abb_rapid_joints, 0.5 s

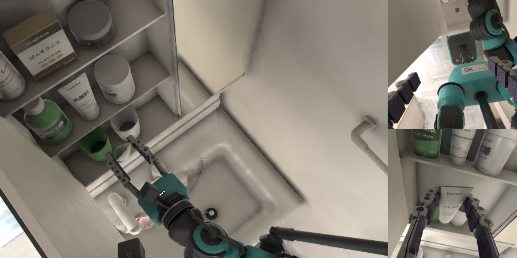R joints -26 29 156 -58 27 61, 642 11 1375, 97 4 -25, 4 -100 0, 43. L joints -14 -15 80 0 90 14, 351 101 1569, 0 0 -100, 0 -100 0, 116. Torso joints 483. Camera 370 47 2156, 27 -21 -94, -62 -79 0
T_ROB_R: MoveAbsJ [-26.1,29.2,156.3,-57.9,27.2,60.9], vmax, fine, tool0;
T_ROB_R: g_MoveTo 43.0;
T_ROB_L: MoveAbsJ [-13.8,-15.4,80.2,-0.1,90.0,13.8], vmax, fine, tool0;
T_ROB_L: g_MoveTo 116.0;
Set_torso [482.9];

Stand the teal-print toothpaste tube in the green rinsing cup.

T_ROB_R: MoveAbsJ [-28.7,30.8,158.3,-66.9,25.2,69.0], vmax, fine, tool0;
T_ROB_R: g_MoveTo 33.6;
T_ROB_L: MoveAbsJ [-13.8,-15.5,80.1,0.0,90.0,13.7], vmax, fine, tool0;
